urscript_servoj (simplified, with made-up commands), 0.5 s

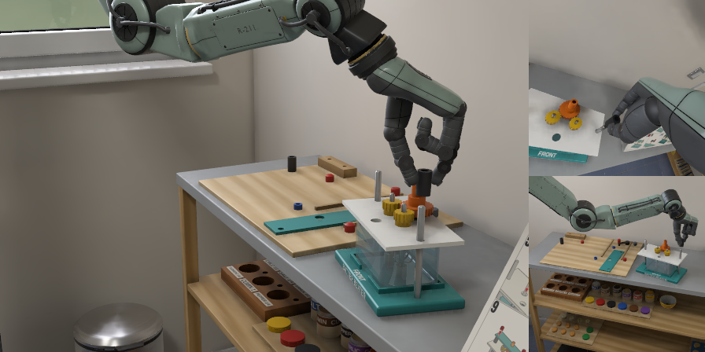R joints 60 38 64 23 -71 -37, 520 -572 199, 3 -1 -100, 92 -40 3, 4, tips 20 40 148, 22 72 150, 8 54 76, -14 52 67. Torso joints 828. Camera 3 -1412 477, 31 91 -28, 94 -33 -1
servoj([1.0420, 0.6676, 1.1236, 0.3979, -1.2430, -0.6508])
rq_move(247)
set_thumb([0.020, 0.040, 0.148])
set_index([0.022, 0.072, 0.150])
set_middle([0.008, 0.054, 0.076])
set_ring([-0.014, 0.052, 0.067])
set_torso([0.828])

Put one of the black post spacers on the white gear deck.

servoj([1.0480, 0.6402, 1.1301, 0.4233, -1.2018, -0.6728])
rq_move(255)
set_thumb([0.021, 0.052, 0.145])
set_index([0.023, 0.061, 0.146])
